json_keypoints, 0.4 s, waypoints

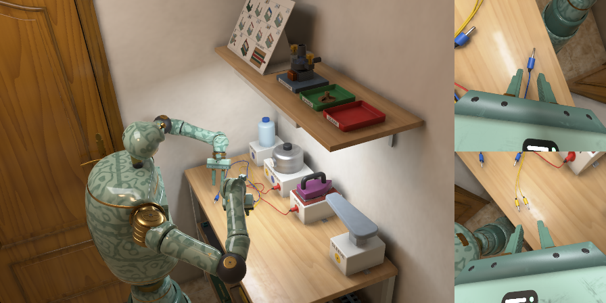R 411 -111 1086, 21 42 -88, 93 -37 5, 30. L 403 330 930, -24 -44 -87, -88 47 1, 30. Base. Camera 123 -1395 2166, 17 84 -52, 96 -25 -9
{"right": {"points": [386.2, -161.0, 1192.1, 388.2, -102.0, 1084.7, 434.4, -120.2, 1087.1]}, "left": {"points": [432.2, 382.6, 1034.4, 381.2, 342.2, 930.4, 425.7, 318.5, 930.0]}, "base": [0.0, 0.0, 0.000]}

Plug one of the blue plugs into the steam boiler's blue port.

{"right": {"points": [386.3, -161.4, 1192.1, 388.3, -102.3, 1084.7, 434.5, -120.5, 1087.1]}, "left": {"points": [420.3, 364.2, 975.6, 365.0, 317.3, 876.7, 409.3, 293.1, 876.3]}, "base": [0.1, 0.0, 0.000]}
